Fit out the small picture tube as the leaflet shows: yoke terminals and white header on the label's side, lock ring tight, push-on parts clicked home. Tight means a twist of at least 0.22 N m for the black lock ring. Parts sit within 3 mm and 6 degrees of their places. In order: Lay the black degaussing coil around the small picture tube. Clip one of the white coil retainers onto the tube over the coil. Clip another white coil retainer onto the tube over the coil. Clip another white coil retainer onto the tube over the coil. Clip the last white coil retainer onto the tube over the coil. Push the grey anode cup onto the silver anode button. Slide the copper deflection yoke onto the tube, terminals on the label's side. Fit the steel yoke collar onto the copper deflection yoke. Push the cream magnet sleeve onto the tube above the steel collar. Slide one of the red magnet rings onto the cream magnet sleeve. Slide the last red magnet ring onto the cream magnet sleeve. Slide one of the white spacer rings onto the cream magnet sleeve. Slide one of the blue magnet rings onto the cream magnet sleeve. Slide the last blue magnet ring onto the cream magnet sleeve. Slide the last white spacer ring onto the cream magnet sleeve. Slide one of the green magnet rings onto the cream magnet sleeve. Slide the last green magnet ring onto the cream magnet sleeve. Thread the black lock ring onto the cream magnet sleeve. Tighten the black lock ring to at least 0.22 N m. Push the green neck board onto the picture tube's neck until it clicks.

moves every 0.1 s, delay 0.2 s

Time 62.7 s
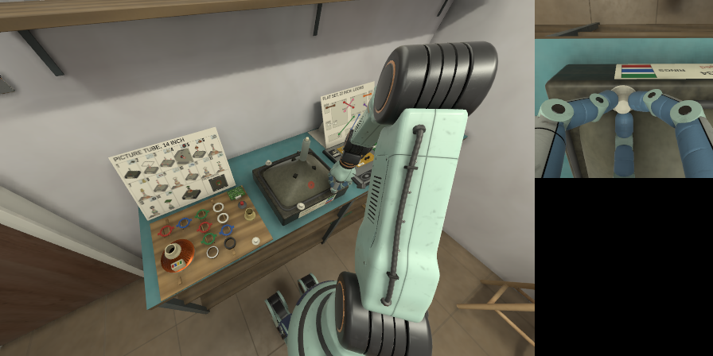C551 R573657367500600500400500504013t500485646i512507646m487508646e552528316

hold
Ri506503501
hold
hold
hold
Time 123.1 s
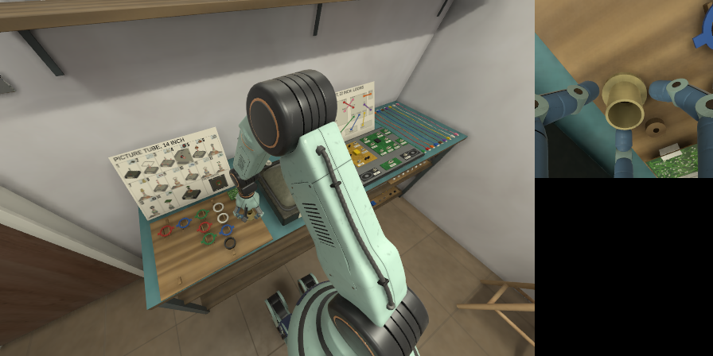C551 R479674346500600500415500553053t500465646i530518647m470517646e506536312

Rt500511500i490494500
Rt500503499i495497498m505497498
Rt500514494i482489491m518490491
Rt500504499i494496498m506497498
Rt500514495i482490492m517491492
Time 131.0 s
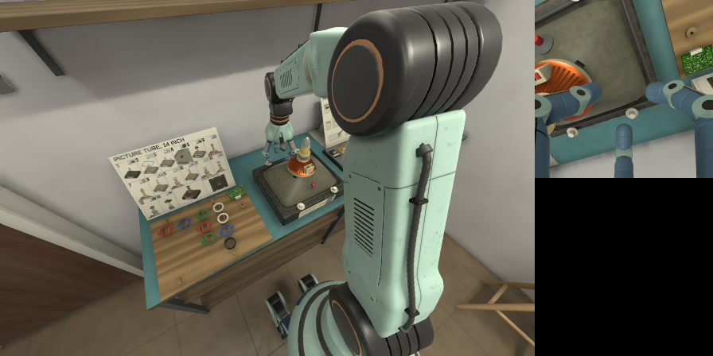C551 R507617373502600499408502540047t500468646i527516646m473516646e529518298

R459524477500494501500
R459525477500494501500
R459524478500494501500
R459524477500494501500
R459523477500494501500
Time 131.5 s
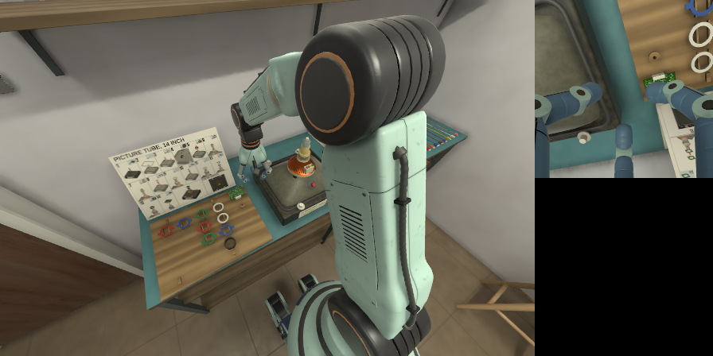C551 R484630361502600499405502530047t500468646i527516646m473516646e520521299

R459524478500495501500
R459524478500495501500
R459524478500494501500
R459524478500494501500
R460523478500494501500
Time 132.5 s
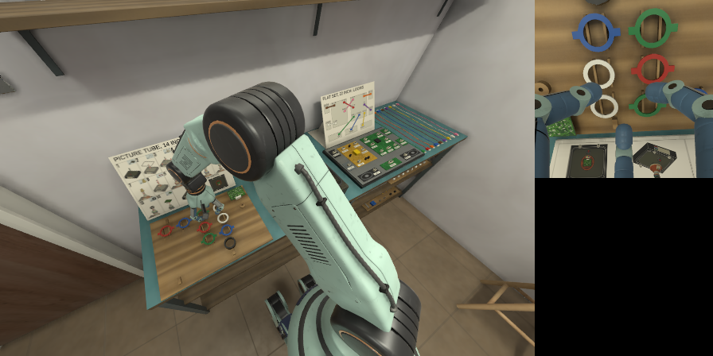C551 R439657337501600500400501509047t500468646i527516646m473516646e492537301

R494519497500498501500
R499510499
hold
hold
hold
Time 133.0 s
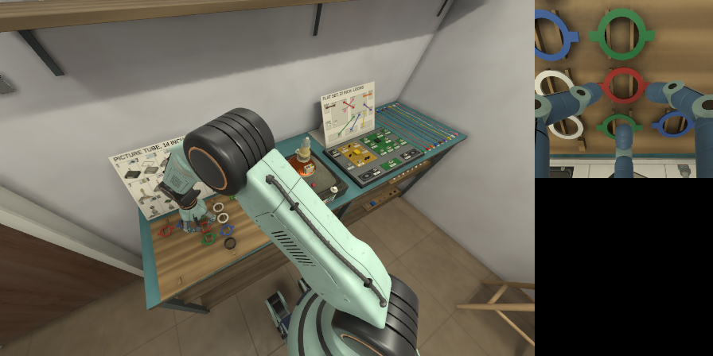C551 R432669333500600500400500504047t500468646i527516646m473516646e485545301

R500510500500501500500
R501519500500503500500
R500519500
R500514500
hold
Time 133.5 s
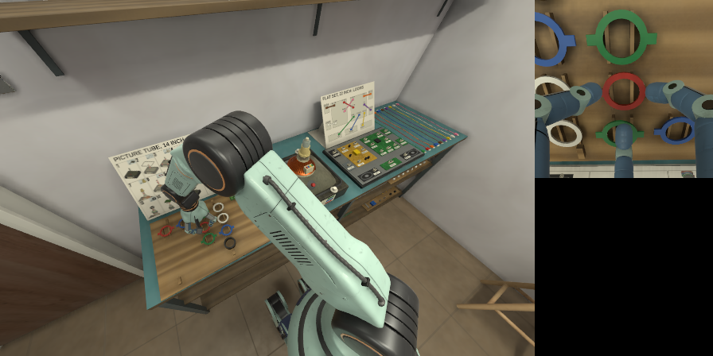C551 R432673333500600500400500506047t500468646i527516646m473516646e483548302

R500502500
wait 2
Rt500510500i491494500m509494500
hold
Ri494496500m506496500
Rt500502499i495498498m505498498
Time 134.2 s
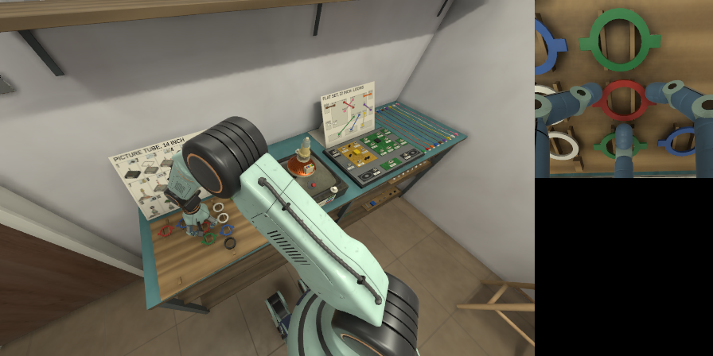C551 R432676333500600500400500506044t500470646i526515646m474515646e482550303

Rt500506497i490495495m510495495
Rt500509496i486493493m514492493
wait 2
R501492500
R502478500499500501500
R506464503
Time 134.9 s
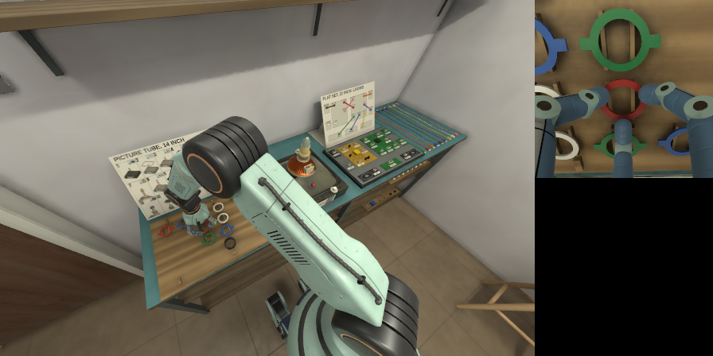C551 R432676333500600500400500506033t500476646i522512646m478512647e482550303

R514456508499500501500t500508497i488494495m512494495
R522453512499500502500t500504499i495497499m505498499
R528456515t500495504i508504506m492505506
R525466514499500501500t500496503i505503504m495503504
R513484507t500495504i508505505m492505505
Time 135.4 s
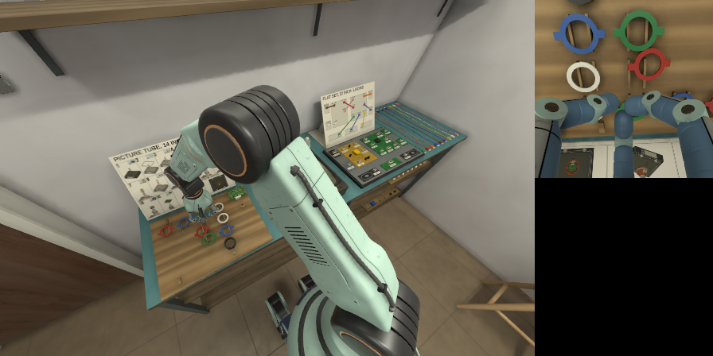C551 R439655336497600499400497506005t500486642i508505641m492504641e493537300

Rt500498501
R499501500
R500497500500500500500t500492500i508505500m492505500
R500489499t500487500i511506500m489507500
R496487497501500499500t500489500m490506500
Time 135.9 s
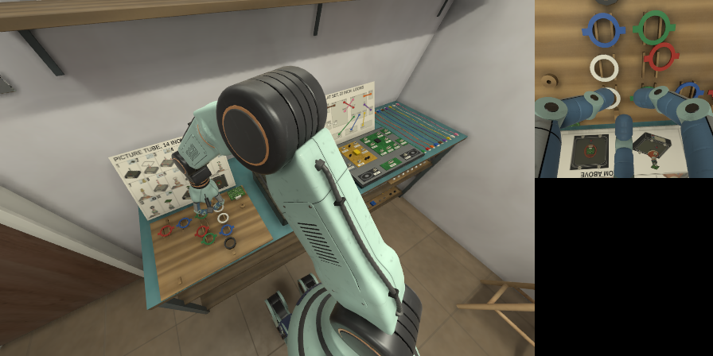C551 R444649339496600498400496506023t500480646i517510647m483510647e500531299

R486500490502500496500
R477516483503500493500
R470529478505499491500
R469536477506499490500
R473541479505499490500
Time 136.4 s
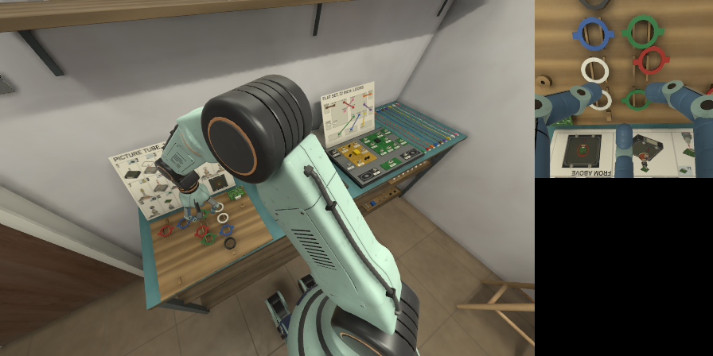C551 R437650334503600502400503506047t500468646i527516647m473516647e495533297

R481538486504500491500
R491530493503500494500
R498519498502500498500
R501508500
R501503500
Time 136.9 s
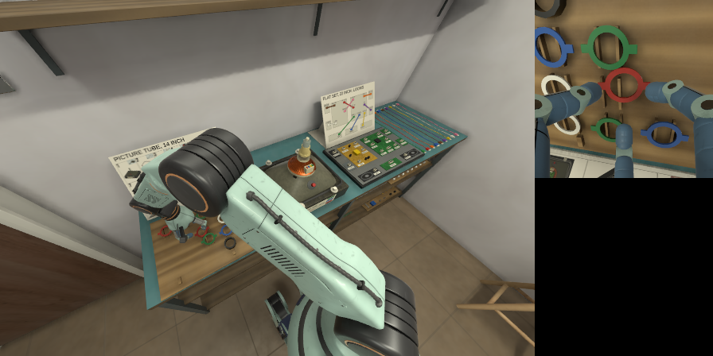C551 R428668327519598509402518506048t500468646i527516647m473516647e477550295

hold
hold
R501504501500497499500
R502509501500494499500
R503513501499493499500
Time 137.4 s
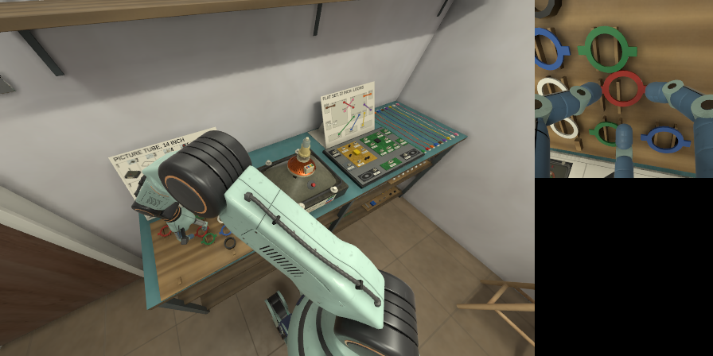C551 R428670327519598510402518506048t500468646i527516647m473516647e476551295

R503514502499494499500
R502512502
R502509501
R502505500
R501502500
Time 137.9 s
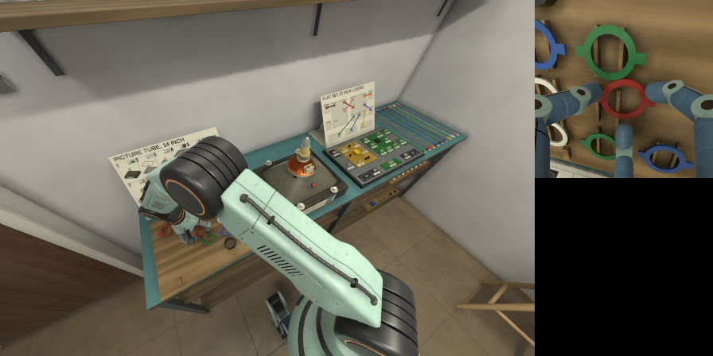C551 R429676328519598511402520497048t500468646i527516647m473516647e474555297

hold
hold
R500500500500499500500t500506500i495497500m505496500
Rt500512500i489494500m511493500
Rm510494500
Rt500500499i497498498m503498498
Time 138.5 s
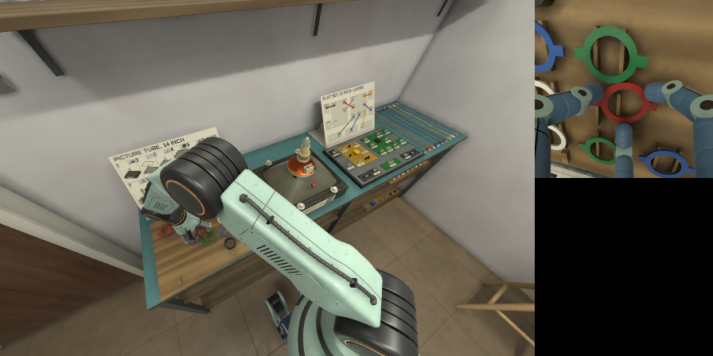C551 R429677328519598511402520496042t500471646i525515647m474515647e474555297

Rt500506497i489494495m511494495
Rt500507497i488494495m512494495
R500501500t500509497i487493495m513493495
Rt500510497i486492494m514493494
Ri485492494m515492494
R500500500t500511496i484491493m516492493
R500498500t500512496i483491493m517491493
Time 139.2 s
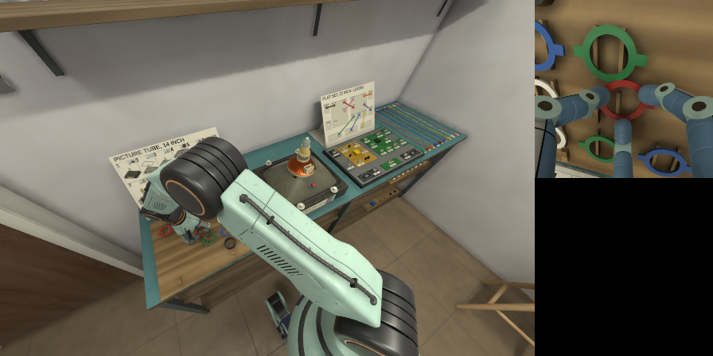C551 R429677328519598511402520496033t500476646i522512647m478512647e474555297

R499488500500501501500
R499476500
R508464504499500502500
R519460511498500503500
R528460517498501503500
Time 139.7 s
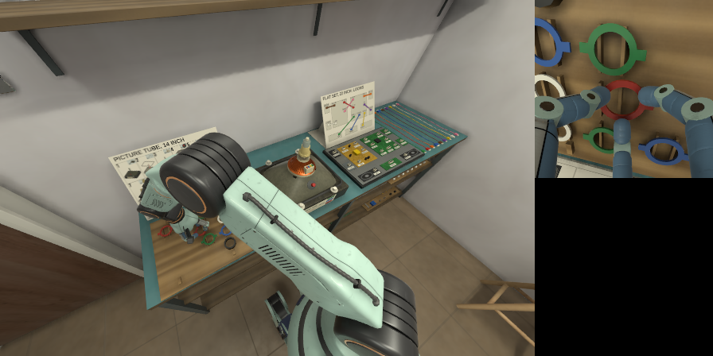C551 R429671327518598511402519497032t500477647i520513647m477511648e476551296

R534464520498501503500
R536466521498501503500
R536467521498501503500
R536468521497501503500
R537468521497501503500
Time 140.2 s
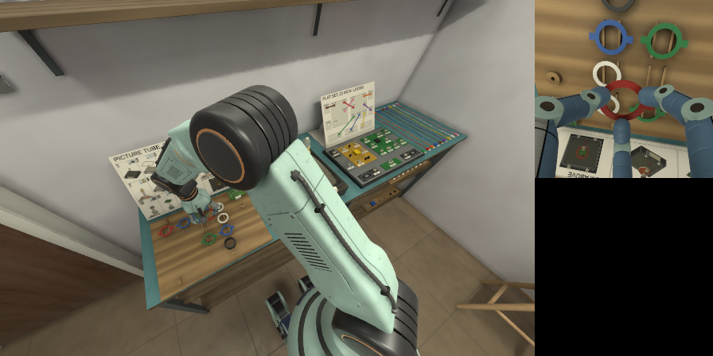C551 R444651336512599507401512497032t500477647i520513647m477511648e493534297

R537468521498501503500
R537468521498501503500
R537468522498501503500
R538469522498501502500
R538471522498501502500
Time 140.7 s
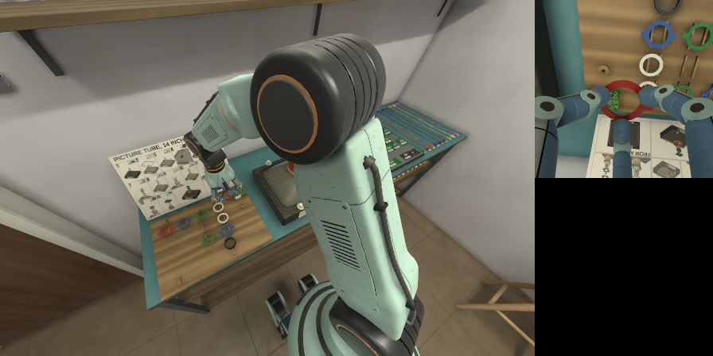C551 R464634347505600503400505498032t500477647i520513647m477511648e511522295

R539471523498501503500
R539473523498501503500
R540474524498501503500
R541476524499501503500
R541478524499501503500
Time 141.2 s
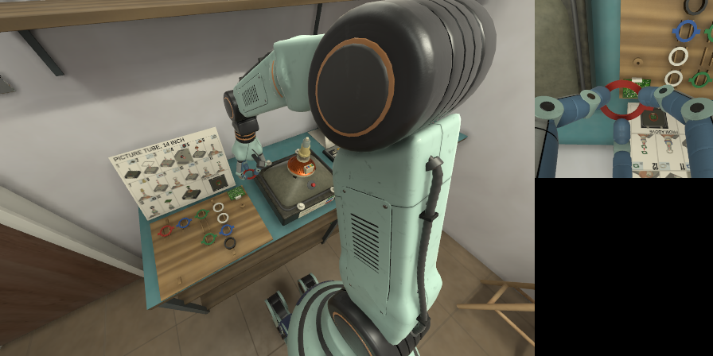C551 R485618359499600499400499500032t500477647i520513647m477511648e524516292

R541478524498501503500
R542479524498501503500
R544480525498501503500
R543482525498501502500
R543484525498501502500
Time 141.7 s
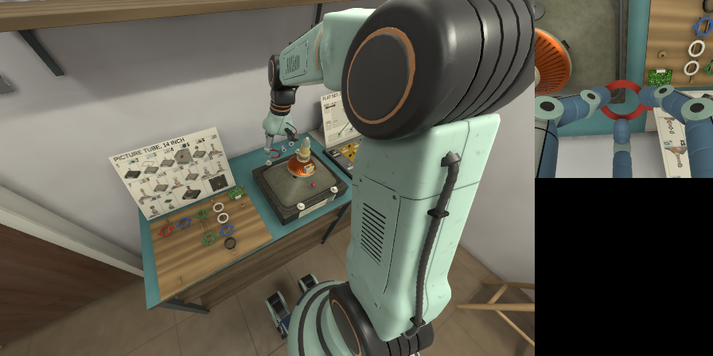C551 R507605371491600496400491502032t500477647i520513647m477511648e532516294

R543485525498501503500
R542489524499501503500
R538496522499501503500
R526508515
R514518508499500501500
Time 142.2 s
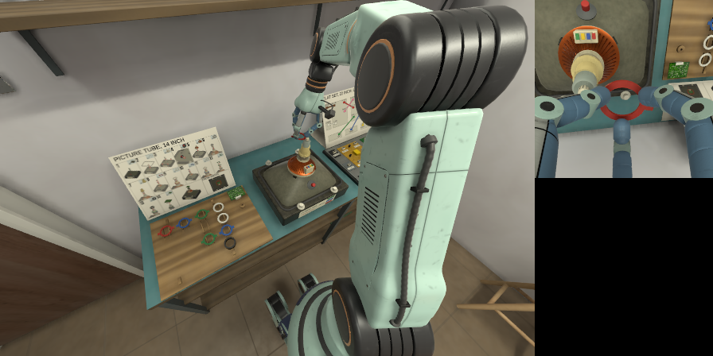C551 R530596384485599492401486504032t500477647i520513647m477511648e539520304

R504520502
R501518501
R500510500
hold
hold
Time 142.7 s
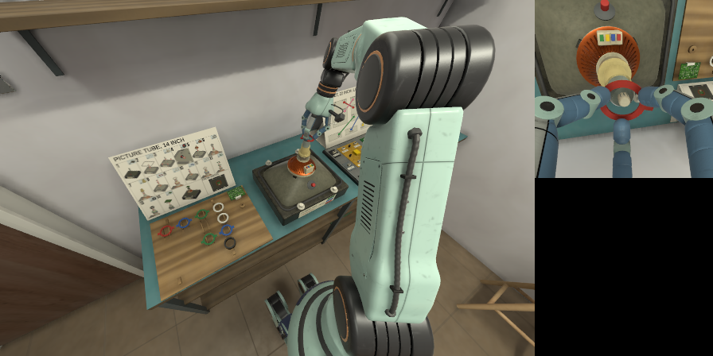C551 R538604389483598491402483505032t500477647i520513647m477511648e542524310

R499506499501501500500
R499512499
R500513499501500500500
R501512500
R501509500
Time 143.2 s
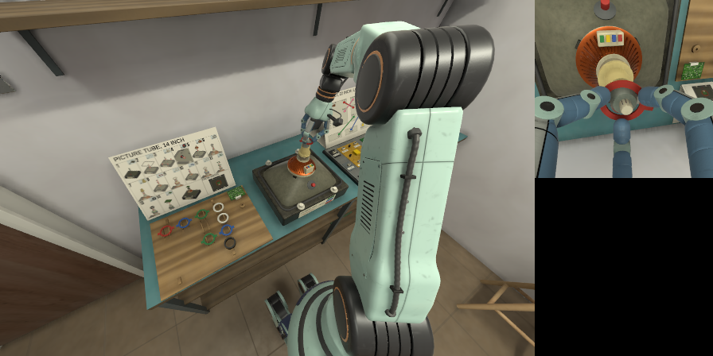C551 R538607389483598492402483505032t500477647i520513647m477511648e542524310

R500506500
R498503500
R497501499500500499500
R497500498501500498500
R497500498502500497500
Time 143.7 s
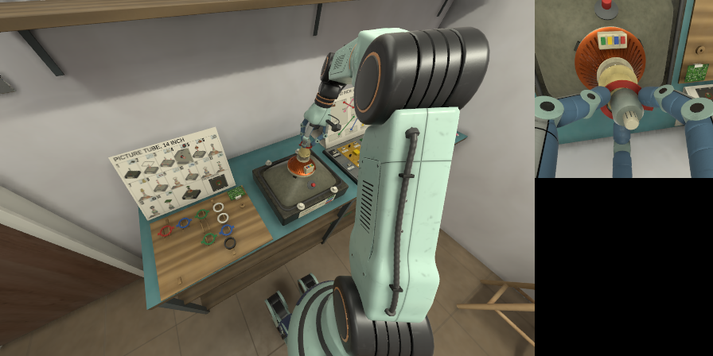C551 R538611388483598492402483505032t500477647i520513647m477511648e542524311

R497501498502500496500
R497502498503500494500
R497504498504500493500
R498506499504500493500
R499511499503500494500
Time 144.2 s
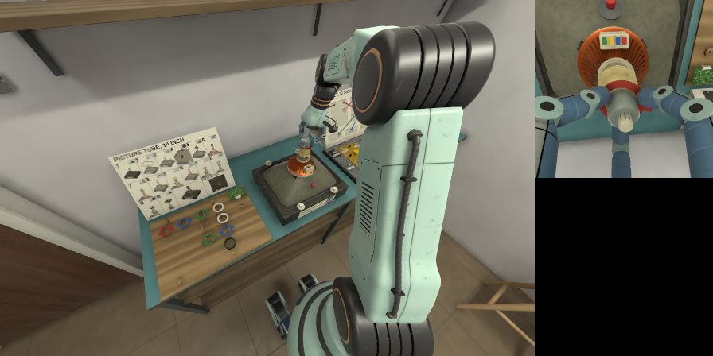C551 R537612388490599496401490504032t500476647i519513647m476509648e540523308

R499516500502500495500
R499518500
R499516500
R500510500
hold
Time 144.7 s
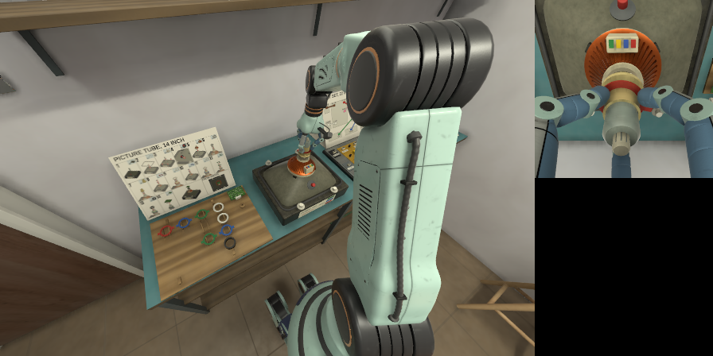C551 R537618388500600501400500504032t500476647i519513647m476510648e537522307

hold
Ri487490493m519493492
Rt500507496i492493495m514496494
Rt500498498i501499498m504502497
Rt500492500i508503500m497506499
Rt500491501i509504500m496506499
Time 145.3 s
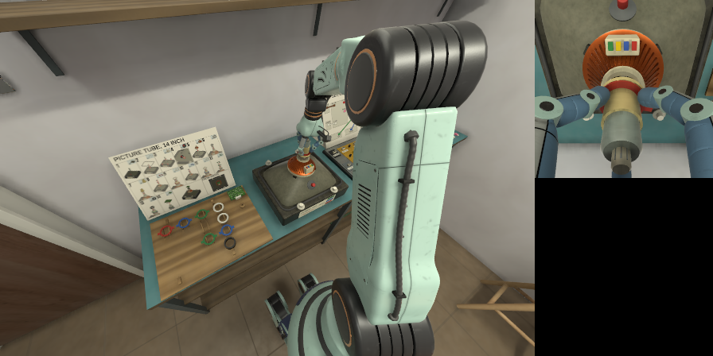C551 R537620388500600501400500504032t500476646i519513647m476510648e537523308

Rt500493501m495505500
Rt500498500i504502500m497502500
Ri501500500
R500497500
R500486500
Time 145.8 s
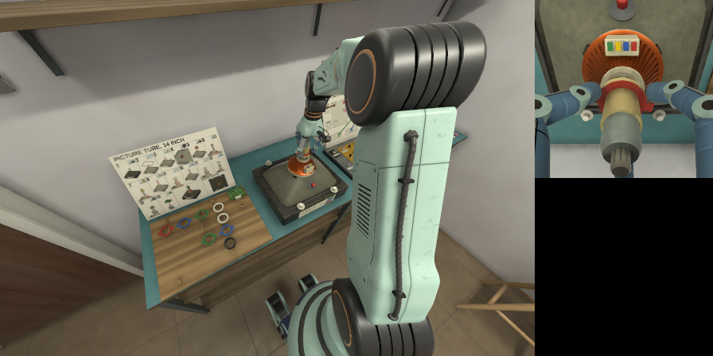C551 R537620388500600501400500504048t500468647i528516647m472516646e537523308

R500472500
R498460499500502500500
R494457498500503500500
R483467493500505500500
R471481488500506500500
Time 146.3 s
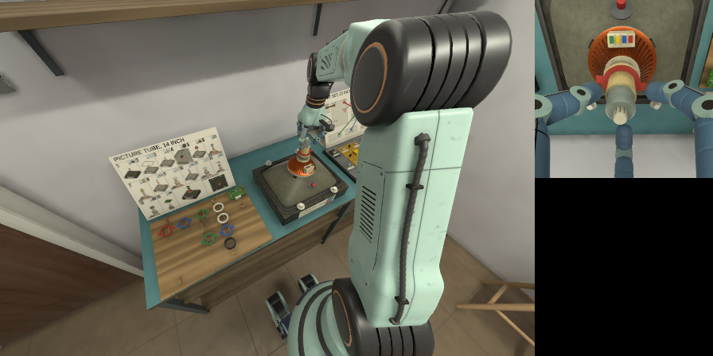C551 R536607388500600501400500506048t500468647i528516647m472516646e538520305

R460494484499508500500
R454506481499509500500
R453515480500509500500
R453519480500509501500
R454520481499509501500
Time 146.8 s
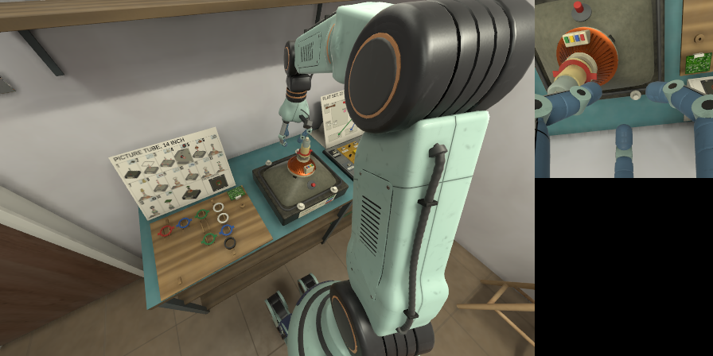C551 R517602380501600501402500520048t500468647i528516647m472516646e533517298

R454521481499509501500
R455522481500509501500
R455522481500509500500
R454522481500509500500
R455521481500508501500
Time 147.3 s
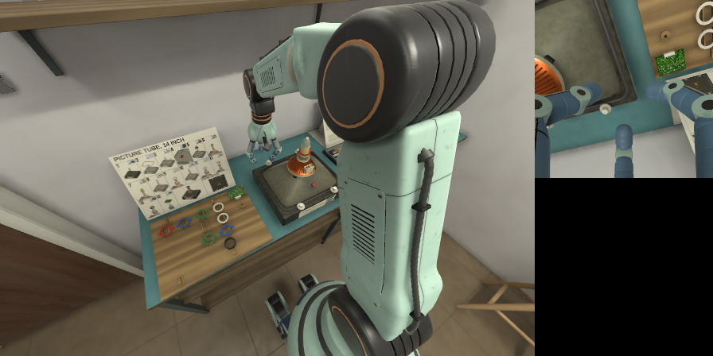C551 R492613370501600501407500536048t500468647i528516647m472516646e526518296

R455522481500508501500
R455521481499509501500
R455522481499509501500
R455521482500509501500
R455521482500509501500
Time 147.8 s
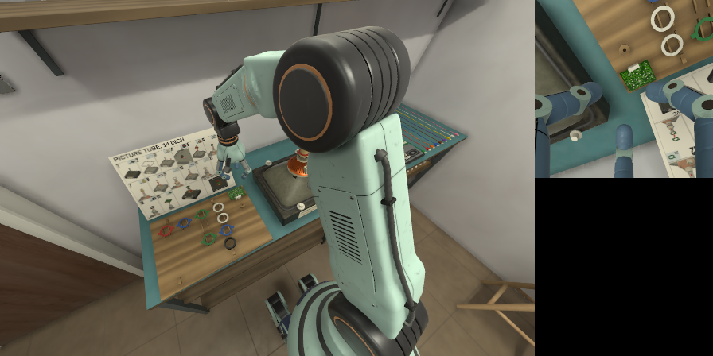C551 R467625359501600500414501551048t500468647i528516647m472516646e516522298

R456521481500509501500
R455522481500509501500
R455521481500508501500
R455521481500508501500
R455522481500509501500
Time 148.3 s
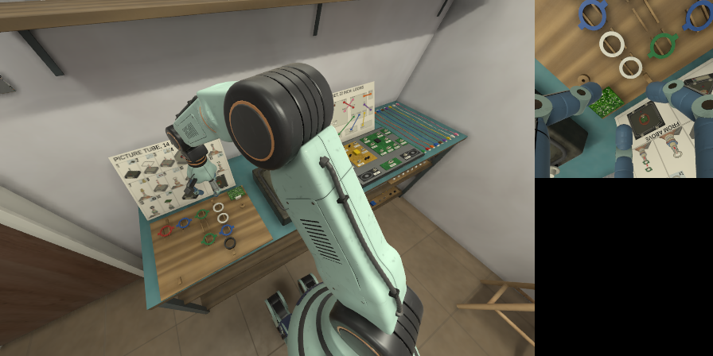C551 R443637349501600500424500565048t500468647i528516647m472516646e501531301

R455522481500509501500
R455522481500509501500
R455521482500509501500
R455522482500509501500
R456523482500508501500
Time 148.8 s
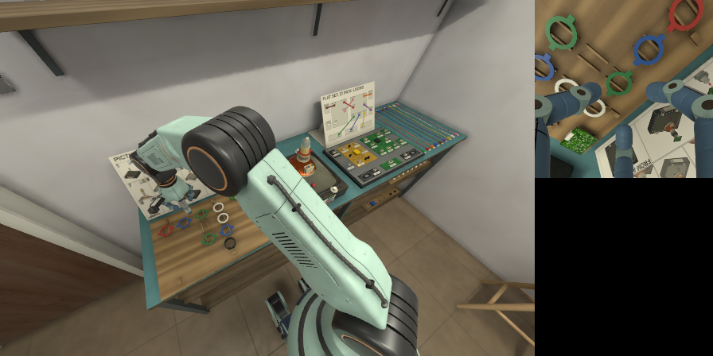C551 R418649339501600500436500577048t500468647i528516647m472516646e485544300

R457524482500508500500
R462527484500508501500
R470529488500507501500
R482525493500505501500
R494518498500503501500
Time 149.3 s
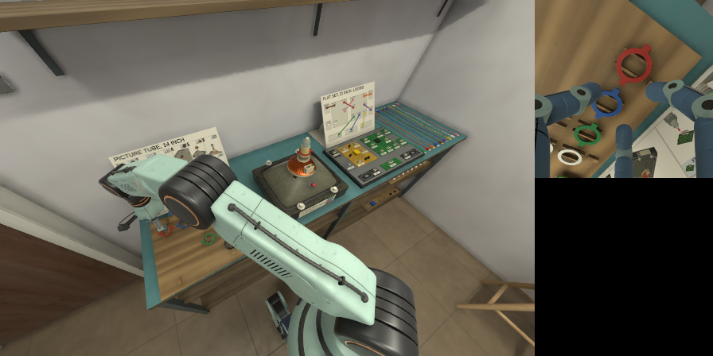C551 R395662330501600500449501586048t500468647i528516647m472516646e469565297

R499509500
hold
hold
hold
R500510500
R500519499
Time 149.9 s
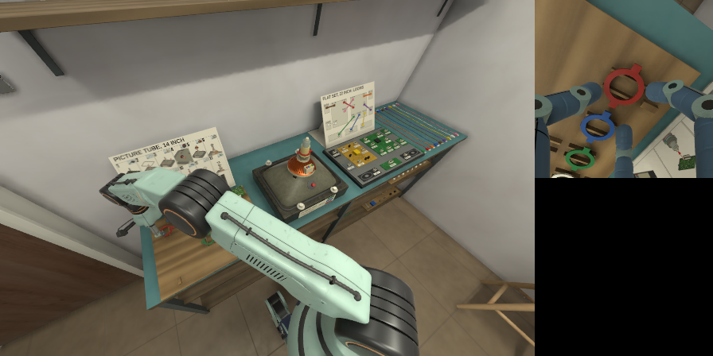C551 R392669329500600500453500588048t500468647i528516647m472516646e465573296

R500520499500499500500
R500514500
R501508500
hold
R500500500
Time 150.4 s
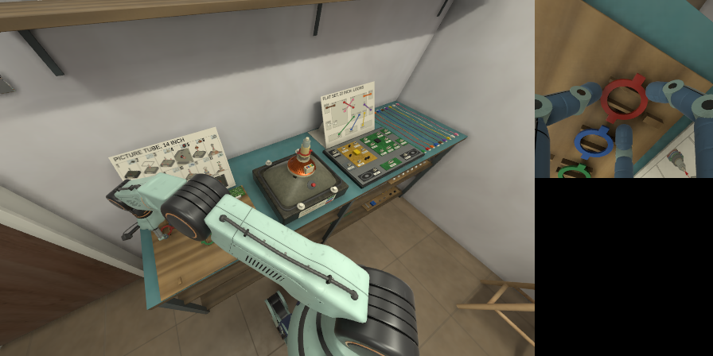C551 R392676329500600500452500588048t500468647i528516647m472516646e464578297

hold
Rt500506500i495497500m505497500
Rt500512500i489494500m510494500
Rt500511500m510494500
Rt500500499i497498498m502499499
Rt500506497i490494496m510494496
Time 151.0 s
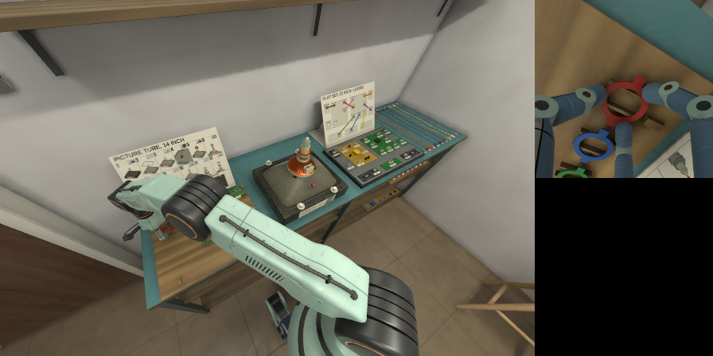C551 R392676329500600500452500588037t500475647i524513647m476514647e464578297

Rt500507497i489494495m511494495
Rt500509498i488494496m512494496
Rt500510497i487493495m513493495
Rt500511496i485492494m514492494
Ri484492493m515491493
R500501500
hold
R500499500
R501488500
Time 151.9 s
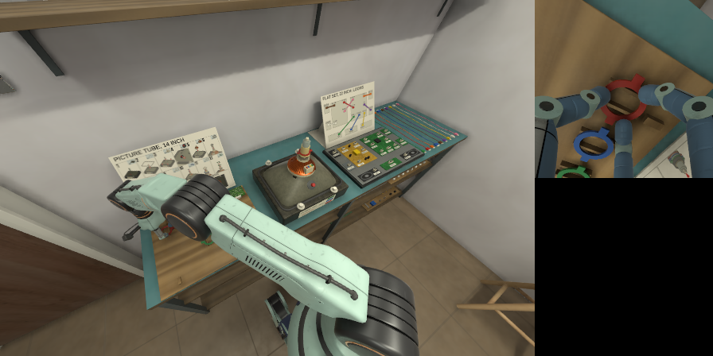C551 R392676329500600500452500588033t500477647i522512647m478513647e464578297

R504476502
R516467507500500501500
R529465512
R538468516499501501500
R543473518499501501500
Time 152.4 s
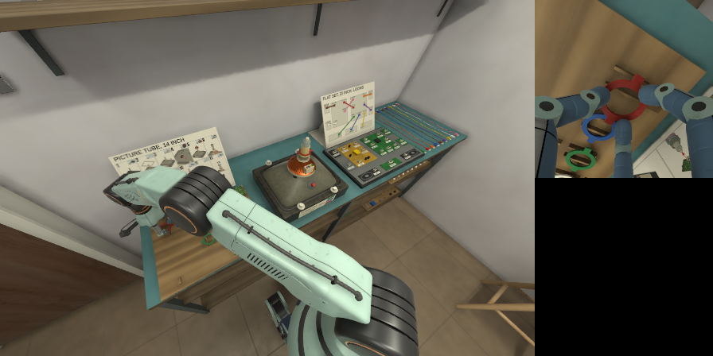C551 R395668330499600500452500588033t500477647i521512647m477512647e467569297

R545476519499500501500
R545477519499500501500
R545477520499500501500
R546477520498500501500
R546477519
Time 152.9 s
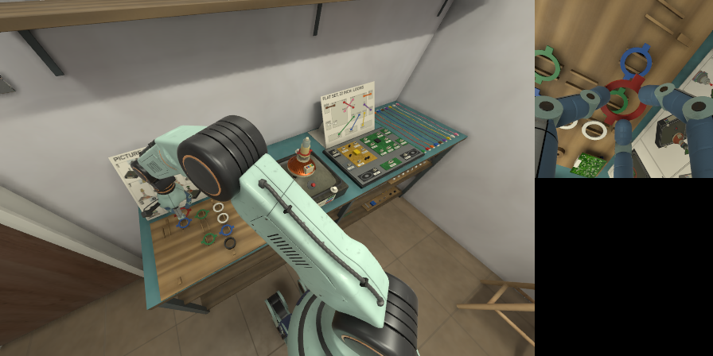C551 R417653339496600499452499588033t500477647i521512647m477512647e484546301

R544478519499501500500
R544477519499501501500
R544478519499500501500
R546477520
R546477519499500500500
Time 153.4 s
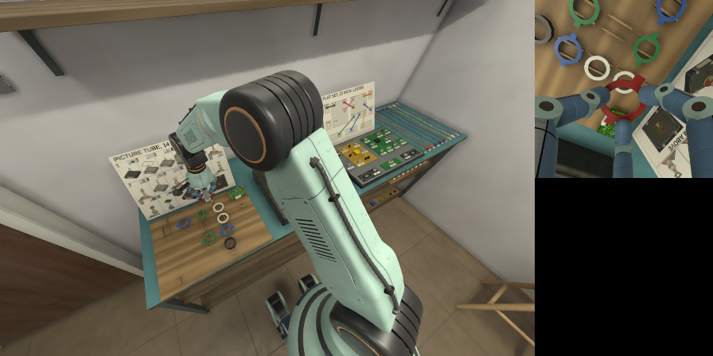C551 R442640349493600497453500588033t500477647i521512647m477512647e501532302

R545478519499500501500
R545478520499500501500
R545478519
R545477519499501501500
R545477519
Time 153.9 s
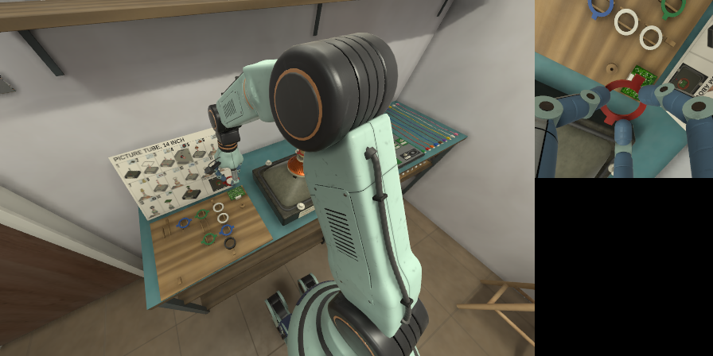C551 R467628359490599495453500588033t500477647i521512647m477512647e516523300

R545478519499500501500
R544479519
R546477520499500500500
R546478519499500501500
R544478519
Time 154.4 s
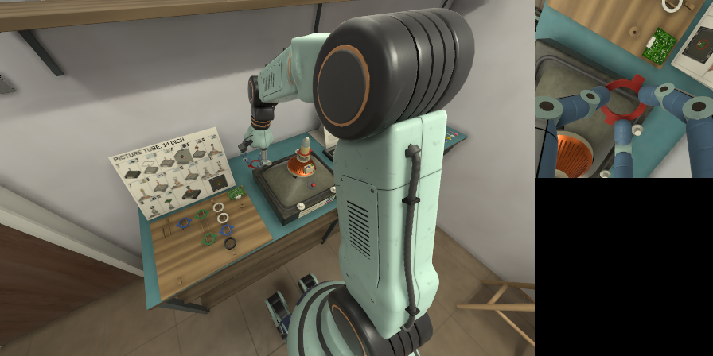C551 R491616369488599494453500588033t500477647i521512647m477512647e527519299

R544478519499500500500
R546478520499500501500
R545479520
R544480519499501501500
R543483518
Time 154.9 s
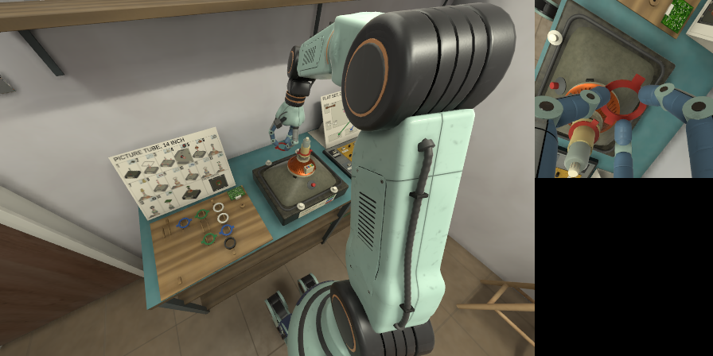C551 R516603380485599492453500588033t500477647i521512647m477512647e535519301

R538491516
R525504511500500500500
R515516506
R506520502500500500500
R501517501
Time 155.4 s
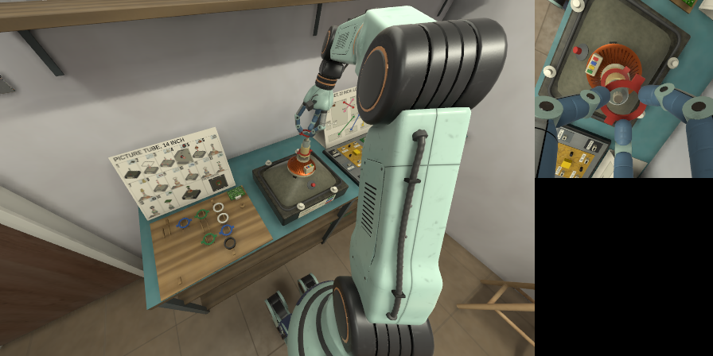C551 R536597388484598491454500589033t500477647i521512647m477512647e541522308

R500510500
hold
hold
hold
R499506501500498500500
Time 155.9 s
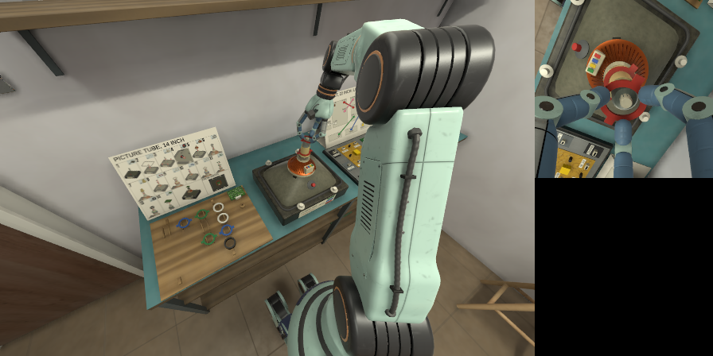C551 R538604389483598491454500589033t500477647i521512647m477512647e542524310

R499513502499496501500
R499515502
R500513501
R500508500
R500505500
